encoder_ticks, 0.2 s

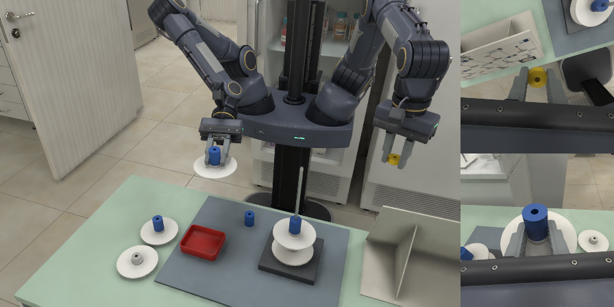R joints 18 41 38 121 26 -51 123, 580 -100 277, 92 14 -37, 15 -99 0, 29. L joints -16 38 -36 58 2 85 141, 567 311 356, 0 0 -100, -43 -90 0, 25. Torso joints 529. Base. Camera 1296 189 824, -78 -27 -56, -32 95 -2
2252,2514,2483,3424,2346,1469,3449,29,1868,2483,1635,2708,2070,3011,3657,25,529,0,0,2048

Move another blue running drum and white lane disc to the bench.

2321,2536,2464,3450,2269,1434,3492,0,1868,2483,1635,2708,2069,3011,3657,0,529,0,0,2048
